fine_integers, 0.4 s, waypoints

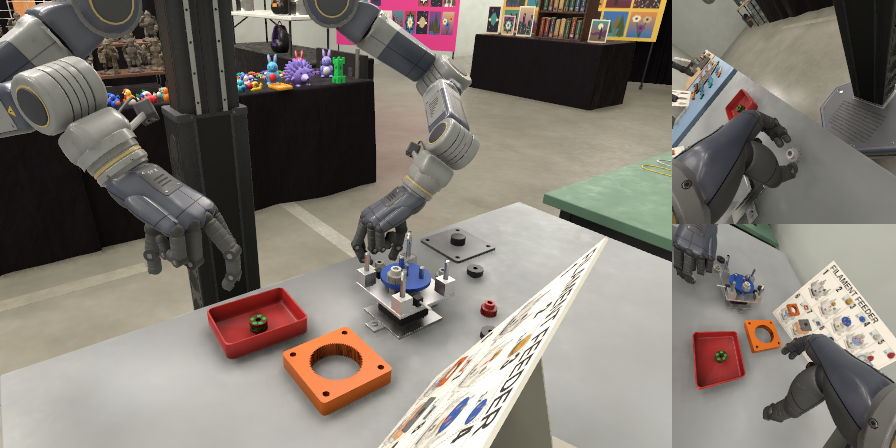R 440 -219 167, 0 0 -100, 73 69 0, 86, tips 15 -4 124, 24 97 126, 6 98 126, -10 40 66, -21 39 60. L 355 143 35, 0 0 -100, 34 94 0, 32, tips 15 -23 124, 23 -70 125, 7 -71 125, -10 -40 66, -21 -40 59. Base. Camera 955 -346 472, -75 49 -44, 55 84 0
43950,-21868,16728,-12440,-28802,-7,8634,1476,-388,12424,2400,9727,12570,578,9764,12581,-976,3986,6574,-2142,3891,5955,35512,14338,3510,5465,30911,29,3199,1511,-2328,12433,2335,-7002,12528,652,-7051,12512,-990,-4006,6583,-2117,-3959,5918,0,0,0

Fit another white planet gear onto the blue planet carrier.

43963,-21871,16701,-12438,-28798,-19,8696,1483,-381,12426,2396,9731,12567,574,9781,12581,-975,3969,6607,-2151,3896,5985,35520,14289,1846,5462,30907,47,2244,1511,-2778,12433,2335,-6602,12528,652,-6601,12512,-993,-4007,6567,-2090,-3963,5922,-9,13,0
